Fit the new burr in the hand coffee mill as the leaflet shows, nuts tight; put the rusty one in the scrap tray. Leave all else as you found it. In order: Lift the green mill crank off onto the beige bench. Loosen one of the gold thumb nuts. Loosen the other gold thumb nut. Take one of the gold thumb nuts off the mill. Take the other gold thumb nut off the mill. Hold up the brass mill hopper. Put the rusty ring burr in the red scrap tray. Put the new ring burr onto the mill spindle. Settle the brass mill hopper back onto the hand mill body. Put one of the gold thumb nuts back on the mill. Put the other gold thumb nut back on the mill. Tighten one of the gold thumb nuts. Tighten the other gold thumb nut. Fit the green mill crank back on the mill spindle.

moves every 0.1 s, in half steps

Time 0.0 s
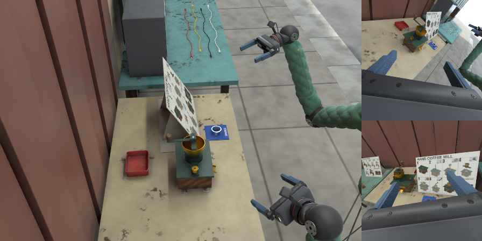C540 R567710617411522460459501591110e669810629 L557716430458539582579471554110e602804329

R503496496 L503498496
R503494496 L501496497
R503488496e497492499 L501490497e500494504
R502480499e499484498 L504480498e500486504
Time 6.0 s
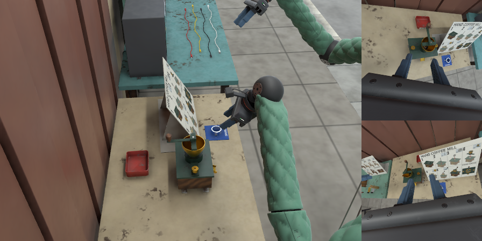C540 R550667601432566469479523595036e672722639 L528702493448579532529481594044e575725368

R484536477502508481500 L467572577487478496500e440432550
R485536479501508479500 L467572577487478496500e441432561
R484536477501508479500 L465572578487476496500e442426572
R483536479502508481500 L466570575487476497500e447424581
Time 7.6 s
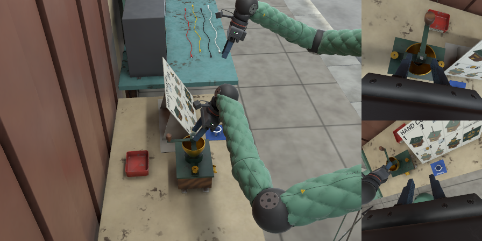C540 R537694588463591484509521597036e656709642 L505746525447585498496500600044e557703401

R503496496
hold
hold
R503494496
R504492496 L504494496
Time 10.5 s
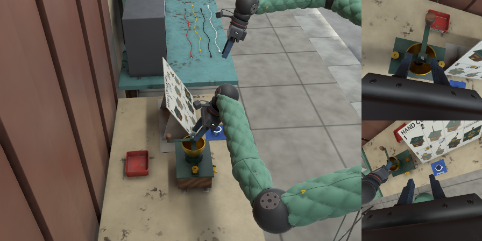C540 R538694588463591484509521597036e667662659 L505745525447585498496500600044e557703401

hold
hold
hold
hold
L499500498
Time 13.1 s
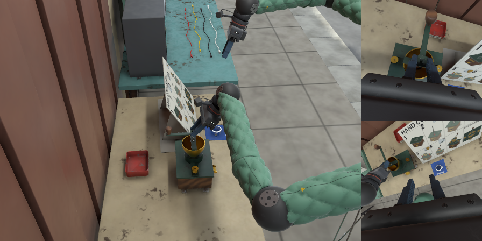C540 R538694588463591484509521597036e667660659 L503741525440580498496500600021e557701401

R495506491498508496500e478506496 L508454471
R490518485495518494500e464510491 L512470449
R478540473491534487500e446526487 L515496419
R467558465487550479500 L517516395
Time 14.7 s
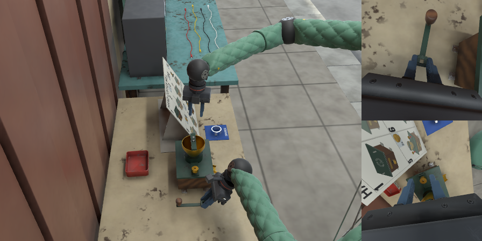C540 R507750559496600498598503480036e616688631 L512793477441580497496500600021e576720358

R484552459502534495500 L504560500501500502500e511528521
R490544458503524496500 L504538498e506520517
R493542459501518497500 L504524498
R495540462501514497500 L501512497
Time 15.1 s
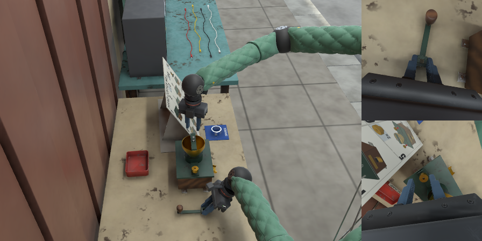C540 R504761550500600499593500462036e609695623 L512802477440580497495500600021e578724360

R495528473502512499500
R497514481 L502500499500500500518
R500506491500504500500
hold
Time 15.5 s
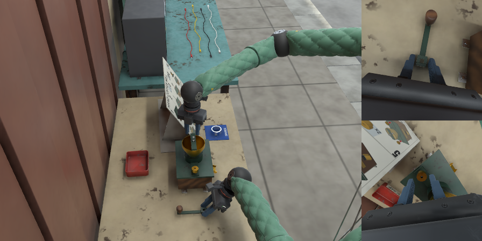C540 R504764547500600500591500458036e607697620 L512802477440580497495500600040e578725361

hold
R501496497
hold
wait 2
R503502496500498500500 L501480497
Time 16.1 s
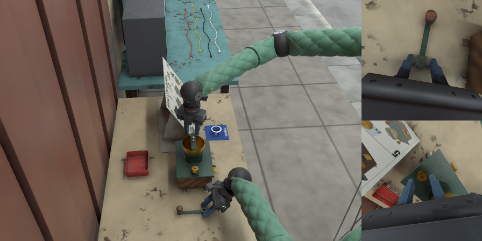C540 R503764547500600500591500458036e607698620 L512802477440580497495500600039e578725361

R503512496 L501458497
R501524497501496502500 L502424499
R501532497501494502500 L502400499498502501500e476458492
R503528496 L501396502489514496500e465442497
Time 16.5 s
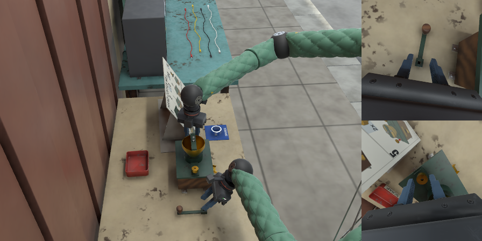C540 R503769547500600500592500461036e607700619 L512788477440580498496500600039e576719358

R501518497500498500500 L499410507479530490496e458434506
L496436515465552484500e451424518
R502500499502500499481 L494456519453572479500e445412528
L495468521450586476500e446410536
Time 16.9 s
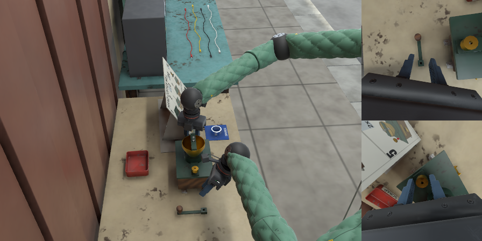C540 R503772547500600500592500462036e607700618 L511774480448585498532522592035e566703360

R504496498500492500500 L495470521452592475500e451410536
R502496499501454502500 L496470520455592478500
R502496499501412502500 L495468521459594476500
R501496497500392500491 L496470520463594476500
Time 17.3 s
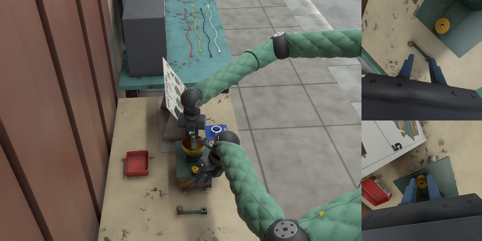C540 R503772547500600500600500493024e607699619 L510769485462592498585536540035e557684366

R501496497500390500500e480478492 L495470521468594476500
R501496497500392500500 L496472520471594479500
R501496497500392500500 L494472519476596479500
R502496499500394500500 L496478522478596480500
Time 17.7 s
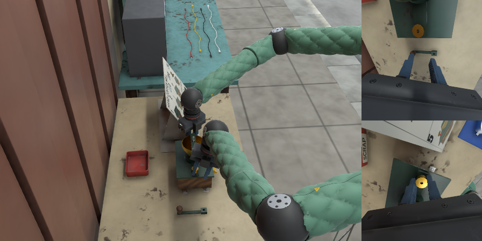C540 R503772547500600500574500567024e605694620 L508763490476597499592522468035e552671373

R501496497500396500500 L497482524481594480500
R502496499502396499500 L497488529485596483500e484470557
R501496497502398499500 L497496533489596483500e486480561
R501496497502396499500 L493500535492596484500
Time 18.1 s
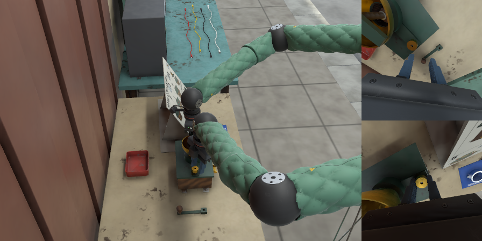C540 R503772547500600500507500600024e604690620 L507761496489599500550505414035e549663382

R501496497502396499500 L496506531493596486500
R501496497502396499500 L497510529496598488500
R501496497502394499500 L496518520497602490500
R501496497502394499500e479486486 L499526512497602495500
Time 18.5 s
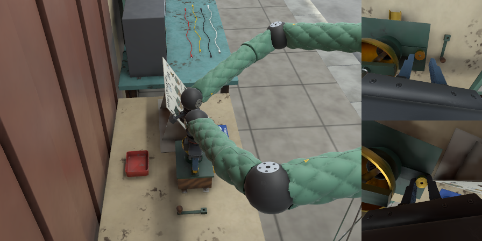C540 R503772547500600500435500576024e603687621 L505764503499600500480500402035e549665390

R501496497502390499500 L502530504499600498500
R501496497501388502500 L502532499500594500500
R501496497501388502500 L501524497500572500500
R501496497500398500500 L502514499500546500500
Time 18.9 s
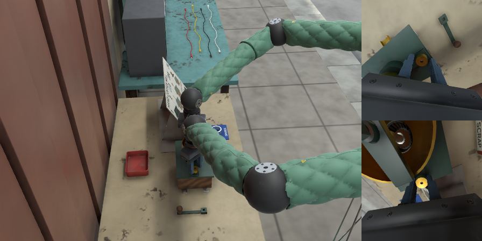C540 R503772547500600500400500504024e602684621 L505771503500600500424500435035e549669393

R501496497500438500500 L504504498501520502500
L504500498501506502500
hold
hold
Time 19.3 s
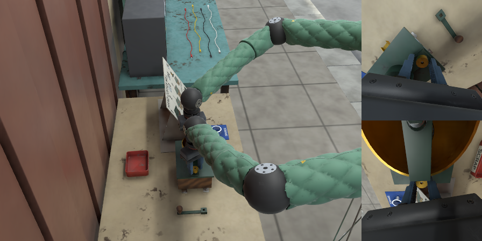C540 R503772547500600500403500477024e601683621 L505772503499600500418500442035e549669393

R501496497501454502500 L501496497
R501496497500406500500 L501496497499498498481
R501496497500388500500e481490485
R501496497500386500500 L501498497500492500500
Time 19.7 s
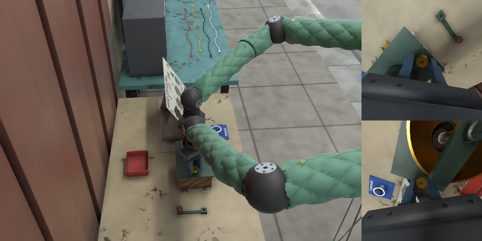C540 R503772547500600500429500429024e601680621 L505772503500600500419500442035e549669393

R501496497500388500500 L501498497500454500500
R501496497500386500500 L501496497500412500500e501512515
R501496497500386500500 L501496497501390502500
R502496499500394500500 L501496497499386503500
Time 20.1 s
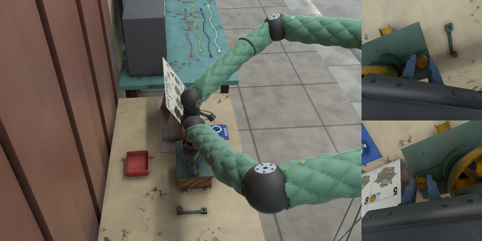C540 R503772547500600500504500400024e600678621 L505772503500600500460500408026e549670393

R501496497501432502500 L501496497498386501500
R502496499501476502512 L502496499500388500500
L501496497501386502500
R501496497500508500500 L501496497501390502500e499512516
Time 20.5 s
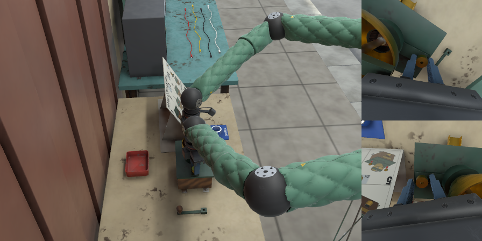C540 R503772547500600500534500406036e600677621 L505772503500600500541500409026e549672392

R503496496500548500500 L501496497501388502500
R503496496500590500500e491514487 L501496497499384503500
R504496498500610500500 L501496497499384503500
R502496499501612502500 L501496497501386502500
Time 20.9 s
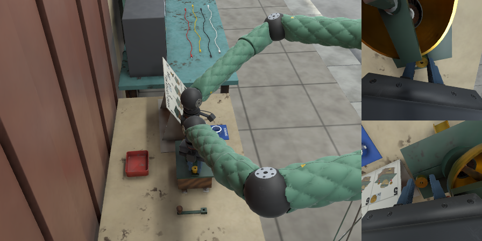C540 R503772547500600500481500402036e600678621 L505772503500600500595500469026e549672392

R504498498501614502500 L502496499501386502500
R503496496500614500500 L501496497501388502500
R503496496500612500500 L502496499501388502500
R502496499500612500500e490518485 L501496497499388503500
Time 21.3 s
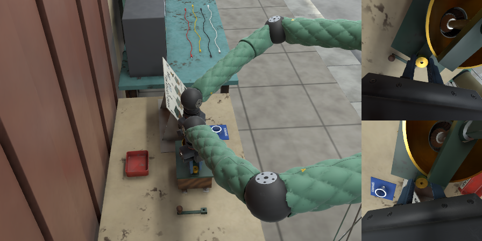C540 R503772547500600500414500449036e601682621 L505772503501600500587500550026e550675391

R502496499500614500500 L501496497498386501500
R502498499501614502500 L501496497498384501500e502518517
R503498496501612502500 L501496497499388503500
R503496496498614501500 L501496497499386503500
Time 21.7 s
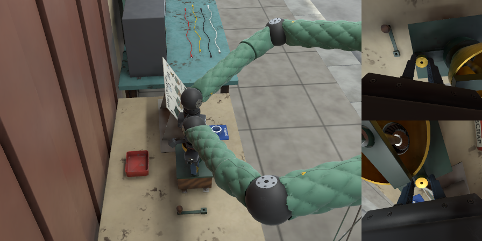C540 R503772547500600501405500530036e602684621 L505772503500600500520500598026e550678390

R502496499500612500500 L501496497498388501500
R502498499500614500500 L501496497498386501500e503516514
R501496497501612502500 L501496497498386501500
R504496498501614502500e493518486 L501496497498386501500
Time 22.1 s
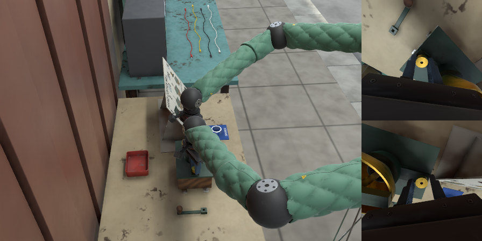C540 R503772547500600500458500591036e603688621 L505772503500600500441500581026e551680390

R504496498500614500500 L501496497498386501500
R501496497500612500500 L501496497500396500500
R501498497500612500500 L501496497500434500500
R501496497501612502500 L501496497500476500510
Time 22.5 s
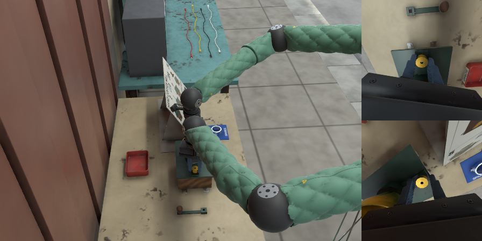C540 R503772547500600500540500592036e604692620 L505772503500600500403500523026e552683389

R504496498501612502500
R504498498500612500500 L504496498500508500500
R501498497500614500500e494522483 L504498498500548500500
R501496497500612500500 L504498498500590500500
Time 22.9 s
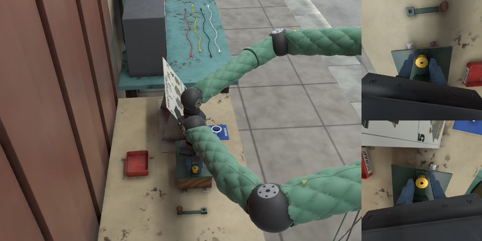C540 R503772547500600500595500532036e606696620 L505772503500600500406501534036e552683389

R502496499500614500500 L502496499500610500500
R504498498500608500500 L504496498500614500500
R501496497501566502500 L501496497500612500500
R504496498500524500481 L501496497500614500500e496492520
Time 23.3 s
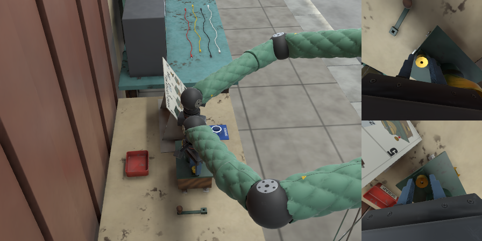C540 R503772547500600500593500464036e607700619 L505772503500600499461501592036e551680390

R502496499500504500500 L504498498500614500500
R502496499 L504496498500606500500
L502496499500568500500
L501496497
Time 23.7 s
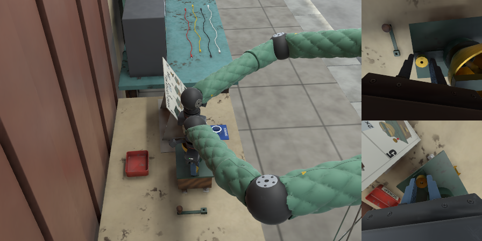C540 R503772547500600500592500462024e607700619 L505772503500600499530501595036e550677391

R501498497500500500491
hold
hold
hold
R501496497500454500500 L502498499502546499500
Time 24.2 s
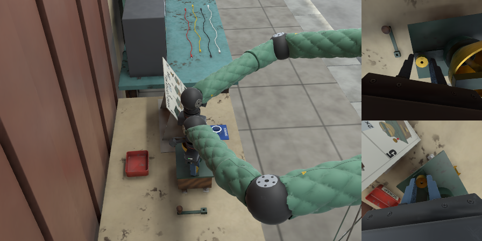C540 R503772547500600500592500462024e607700619 L505772503500600499532501595036e550677391

R501496497500406500500 L502498499502594499500
R501496497500386500500 L501496497500612500500
R501496497500388500500e480480492 L504496498500612500500
R501496497500386500500 L504496498500614500500
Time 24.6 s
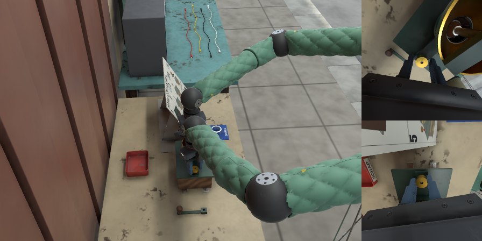C540 R503772547500600500594500535024e606696620 L505772503500600500588500547036e550675391

R501496497500388500500 L501496497500612500500e496494520
R501496497500386500500 L501496497500614500500
R501496497501386502500 L502496499500614500500
R501496497501386502500 L504498498499612498500
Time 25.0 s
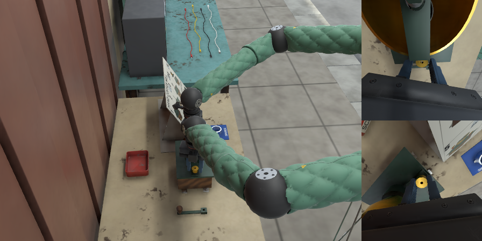C540 R503772547500600500537500593024e604692620 L505772503500600500594500466036e549673392

R501496497500386500500 L504496498499612498500
R501496497500388500500e483486488 L501496497500614500500
R501496497500386500500 L501496497500616500500
R501496497500386500500 L501496497500614500500
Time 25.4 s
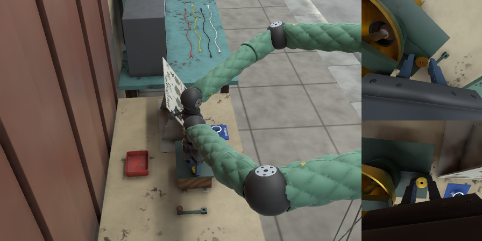C540 R503772547500600500456500590024e603688621 L505772503500600499538500408036e549671392

R501496497500386500500 L502496499500612500500
R501496497500386500500 L502496499500612500500
R501496497500386500500e483486488 L504498498499614498500
R502496499500388500500 L503498496499612498500
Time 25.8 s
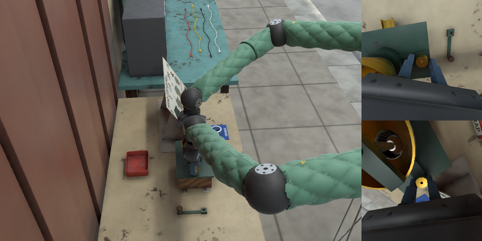C540 R503772547500600500404500527024e602684621 L505772503500600499457499410036e549670393

R502496499500386500500 L501496497500606500500
R501496497500386500500 L501496497500568500500
R501496497500388500500 L504496498500524500481
R501496497500388500500 L504498498
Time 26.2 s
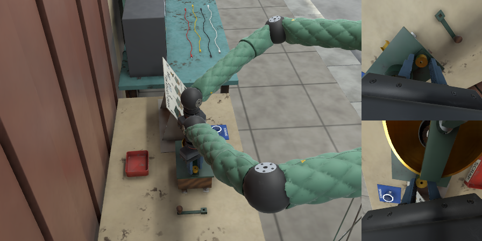C540 R503772547500600500415500447024e601681621 L505772503500600499418500442030e549669393

R501496497500386500500 L501498497500492500500e501510515
R501496497500386500500 L503498496500454500500e501512515
R501496497500388500500 L501498497500412500500
R501496497500386500500 L501498497500388500500
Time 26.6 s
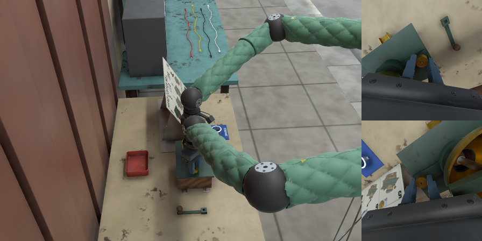C540 R503772547500600500484500401024e600678621 L505772503500600499441500419026e549669393

R501496497500394500500 L501498497501386502500e500514513
R501496497500434500500e484496486 L502498499501388502500
R501496497500476500512 L502498499501386502500
L501498497501388502500
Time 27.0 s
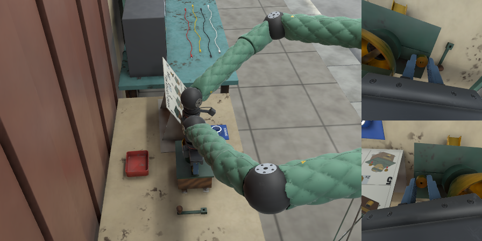C540 R503772547500600500533500406025e599676621 L505772503500600500521500402026e549670393

R501498497500508500500 L503498496501386502500
R504498498500546500500 L503498496501386502500
R504496498501588502500 L501498497500386500500
R504496498501610502500 L502498499500386500500
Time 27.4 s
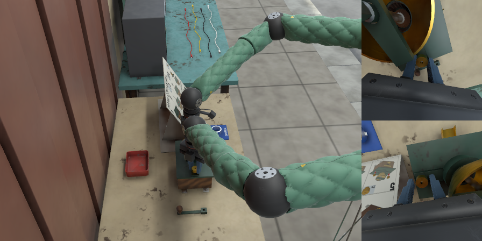C540 R503772547500600500501500400036e600677621 L505772503500600500587499451026e549672392

R504496498500612500500 L502498499499388503500
R502496499500614500500 L502498499499386503500e503518514
R501496497500614500500 L501498497501386502500
R503498496500612500500 L501498497501388502500
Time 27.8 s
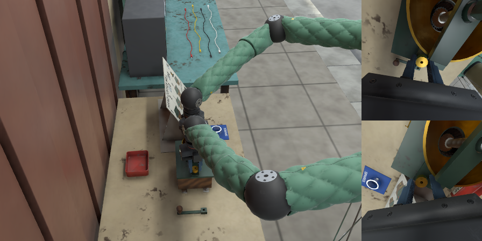C540 R503772547500600500427500432036e601680621 L505772503500600500595500531026e550674391

R503498496500614500500e494518487 L501498497501386502500e502518513
R502496499501612502500 L501498497501388502500
R502496499501614502500 L502498499498386501500
R502498499498614501500 L501498497498386501500
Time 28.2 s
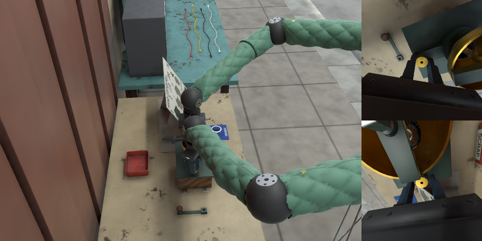C540 R503772547500600501400500510036e602683621 L505772503501600500540500592026e550676391

R501496497498612501500 L502498499499388503500
R504496498500612500500 L501498497499388503500
R503496496500612500500e493518486 L501498497501388502500e503518514
R501498497501614502500 L501498497500386500500
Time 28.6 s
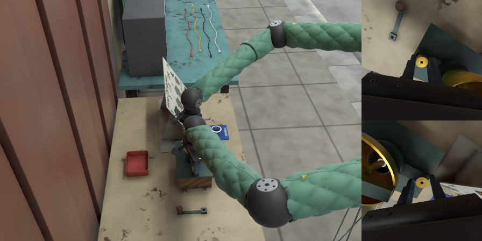C540 R503772547500600500440500580036e603687621 L505772503500600500459500591026e551679390

R501496497501614502500 L501498497500386500500
R504498498500612500500 L501498497501388502500
R502496499500612500500 L501498497498396501500
R502496499500614500500 L501498497500432500500
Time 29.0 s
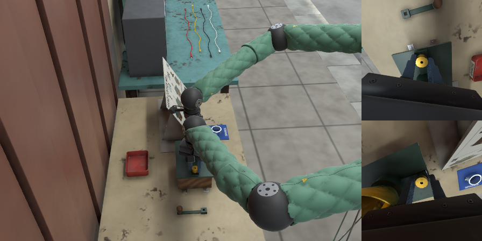C540 R503772547500600500520500598036e604691620 L505772503500600500405500532026e552682390

R503498496500612500500e492522484 L502498499500474500510
R503496496500614500500
R501496497500614500500 L501498497500508500500
R502498499500612500500 L501498497500548500500
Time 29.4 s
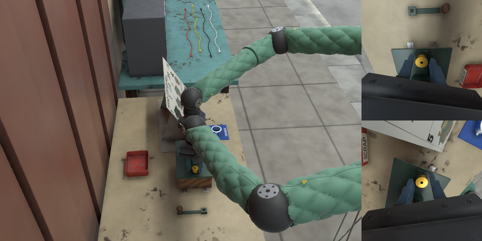C540 R503772547500600500586500552036e605694620 L505772503500600499403501523036e552683389

R502498499500614500500 L504496498500590500500e496488518
R504496498500614500500 L504494498500612500500
R503496496500604500500 L501494497500612500500
R501496497501568502500 L504498498502614499500
